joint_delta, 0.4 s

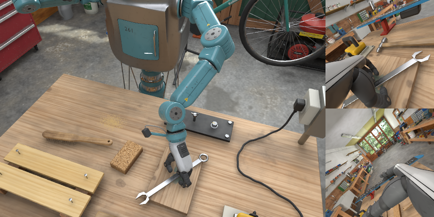R joints 105 32 -47 130 -128 84 -32, 449 -11 1339, 33 93 -14, 93 -35 -10, 96, tips 15 -12 123, 21 106 124, 4 106 125. L joints 104 33 -123 62 66 -53 107, 702 363 878, 20 -13 -97, -56 -83 0, 23, tips 17 -21 107, 16 -74 108, 7 -43 73. Torso joints 265. Camera 1059 448 1609, -64 -23 -74, -34 94 0

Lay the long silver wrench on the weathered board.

R500500500500500501500500 L562538503599476437523509t499506501i499495501m500499501
